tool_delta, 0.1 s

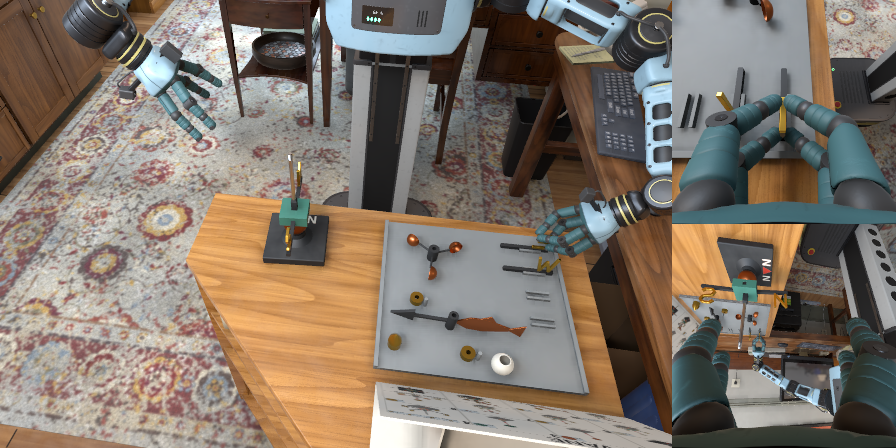R -237 515 739, 64 77 5, -7 0 100, 112, tips 19 -66 131, 19 66 131, -19 66 131, -19 -66 131. L 447 755 624, -73 68 9, 13 0 99, 0, tips 18 6 130, 19 -9 131, -19 -9 130, -19 7 130. Base. Camera 1584, 1 75 66, 100 -1 0

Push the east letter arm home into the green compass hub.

R500500500i500500500m500500500r500500500 L511500493t500475485i500537473m500535474r500467475 B500500500
